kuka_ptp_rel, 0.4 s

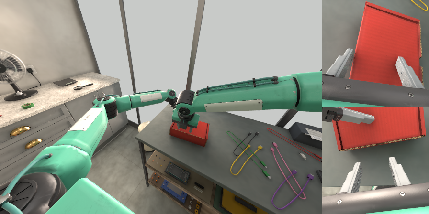R joints 118 2 -113 99 95 -66 93, 544 102 143, 33 1 -94, 2 -100 0, 50. L joints 81 36 -87 74 127 -65 -58, 690 109 74, -9 -72 -69, -99 -2 15, 80. Torso joints 558. Base. Camera 134 40 547, 74 36 -57, 44 -90 0

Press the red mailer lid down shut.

R: PTP_REL {A1 0.30, A2 0.20, A3 0.01, A4 0.58, A5 -0.54, A6 -0.01, A7 0.27}
L: PTP_REL {A1 0.07, A2 0.18, A3 0.02, A4 0.40, A5 -0.36, A6 0.33, A7 0.08}
L: GRIP(80.2)
